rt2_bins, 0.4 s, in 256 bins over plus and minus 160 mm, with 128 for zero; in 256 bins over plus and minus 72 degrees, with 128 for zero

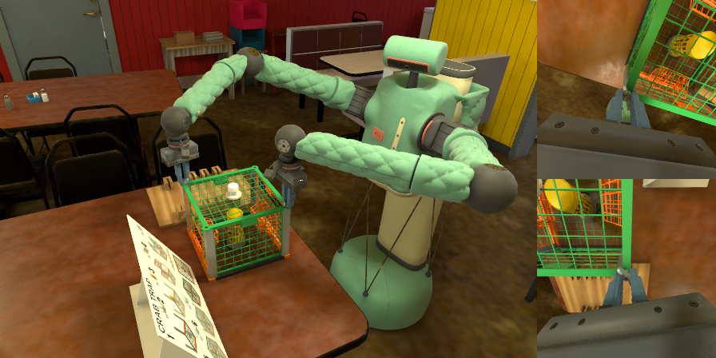R 970 -154 226, 0 1 -100, 100 8 0, 14. L 751 142 225, 0 0 -100, -3 -100 0, 14. Camera 1337 916 903, -47 -71 -53, -84 55 0

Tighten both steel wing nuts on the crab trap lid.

0 128 128 128 128 128 50 255 128 128 128 128 129 49 255
